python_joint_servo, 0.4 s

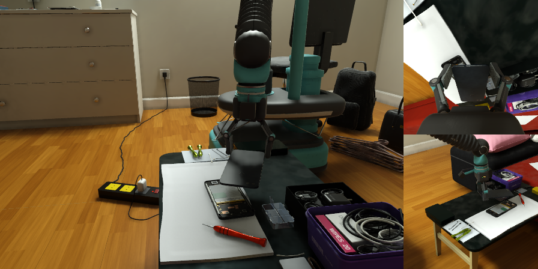R joints -72 55 66 0 58 5, 287 684 84, 1 3 -100, -92 40 0, 77. Torso joints 81. Camera 478 1311 350, -12 -94 -32, -99 13 -2
arm.servo_j([-1.250, 0.955, 1.151, -0.002, 1.005, 0.092])
arm.gripper.move(0.077)
torso.move(0.081)

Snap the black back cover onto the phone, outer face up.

arm.servo_j([-1.167, 1.050, 0.990, 0.001, 1.101, -0.423])
arm.gripper.move(0.075)
